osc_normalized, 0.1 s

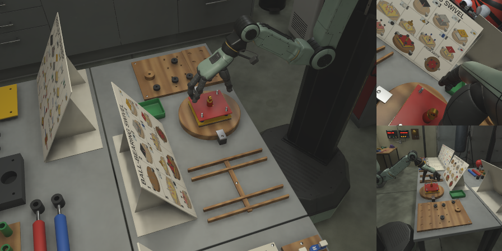R 486 -228 121, 2 2 -100, 87 -49 1, 115, tips 19 -13 147, 30 125 149, 8 126 150, -14 48 81. Base. Camera 1275 382 1071, -49 -45 -75, -67 75 -2

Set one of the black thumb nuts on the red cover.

[0.009, -0.025, 0.000, 0.000, 0.000, 0.028, -0.82, 0.000, 0.018, 0.000, 0.000, -0.018, 0.006, 0.000, -0.025, 0.000, 0.000, 0.000, 0.000, 0.000, 0.000, 0.000]
